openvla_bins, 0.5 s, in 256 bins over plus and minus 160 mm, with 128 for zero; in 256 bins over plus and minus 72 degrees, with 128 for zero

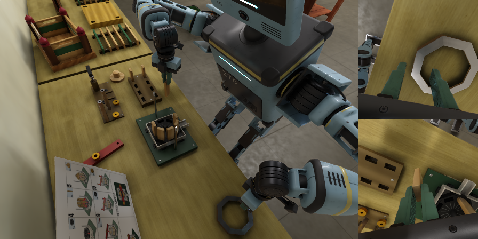R -55 -171 867, -3 61 79, 90 36 -24, 11. L 235 279 666, -3 62 79, -77 49 -41, 40. Base. Camera 1566, 3 -61 -79

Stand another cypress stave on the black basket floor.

126 165 86 127 150 156 0 128 128 128 128 128 128 92 128 128 128
